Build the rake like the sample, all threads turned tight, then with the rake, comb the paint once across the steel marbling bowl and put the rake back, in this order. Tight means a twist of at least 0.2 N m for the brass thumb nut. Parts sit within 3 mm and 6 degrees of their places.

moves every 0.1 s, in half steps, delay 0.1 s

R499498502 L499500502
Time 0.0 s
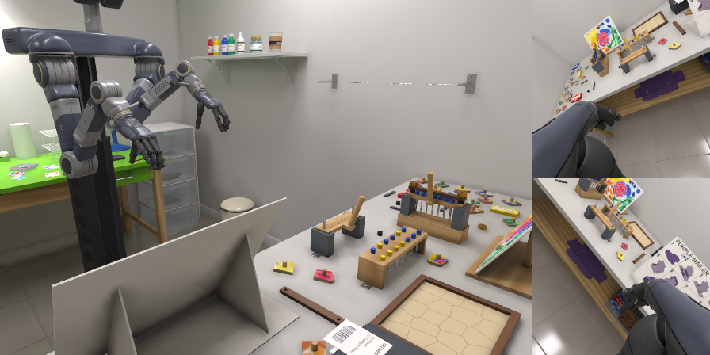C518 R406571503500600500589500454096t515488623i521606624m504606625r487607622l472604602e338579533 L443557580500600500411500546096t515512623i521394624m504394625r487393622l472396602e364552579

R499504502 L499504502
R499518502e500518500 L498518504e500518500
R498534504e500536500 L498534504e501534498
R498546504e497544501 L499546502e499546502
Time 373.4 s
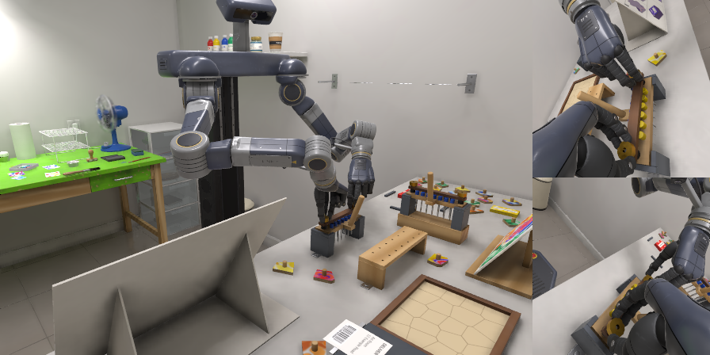C518 R538605475500600500550500587018t515530624i523563625m506561625r490540559l479540553e452553452 L565605500500600500525500597016t517471624i524439626m506439625r490457556l478458551e572581597

R497500501500524500500t501517495i499491498m499493498e483498499 L497498503500526500500
R497500501500566500500t502517495i499491497m499493497l500501499 L497498503500568500500
R497498501500578500500r499501499l500501499 L497498501500580500500
R497498501501548498500t505516495 L498496499500548500500
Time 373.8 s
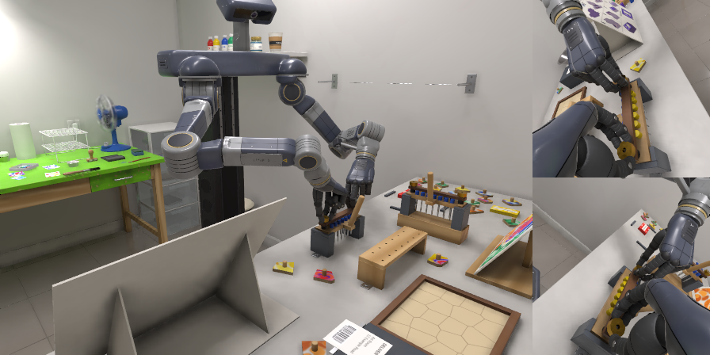C518 R538605475499600500578500563017t513530624i524563625m506561625r490541557l478541552e443554453 L565605500500600500559500581016t516471624i524439626m506440625r490457556l478458551e577576592

hold
Rr500502499
L497498503t495482495m501503499
L497498503500520500500
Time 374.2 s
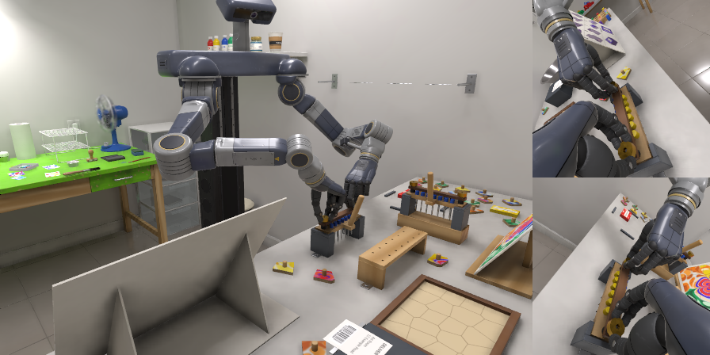C518 R538605475500600500582500557016t513530624i524563625m506561625r490543556l478542551e441555453 L565605500500600500565500576016t517471625i524439626m506440625r490457556l478458551e578575591

L497500503500564500500
L499500502500584500500
L497498501500554500500
Rt506516495i498491497
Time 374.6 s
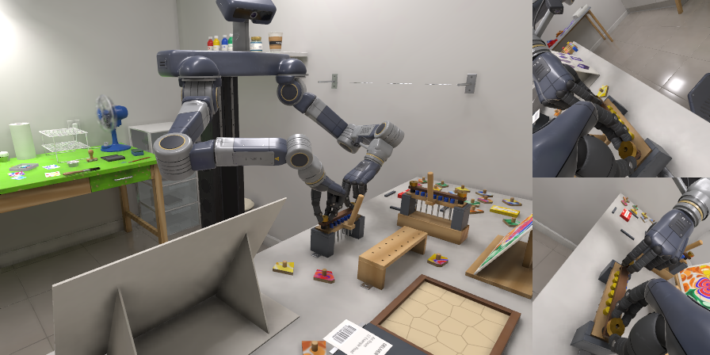C518 R538605474500600500582500557016t514530624i524563625m506561625r490543556l478542551e441555453 L565605500500600500591500542017t516472625i524441625m507439626r490457556l478458551e582569582

Lt496482494i498510497m500505498
L499498502
hold
L500498500500504500500
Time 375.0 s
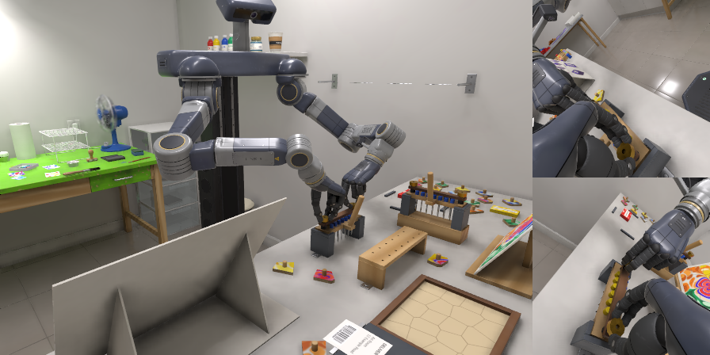C518 R538605474500600500582500557017t514530624i524563625m506561625r490543556l478542551e441555453 L565605500500600500591500542017t515471625i524441626m507438626r490457556l478458551e582569582

L499500502500540500500e512472464
L499500502500582500500
L500498500500572500500
L498496499500532500500
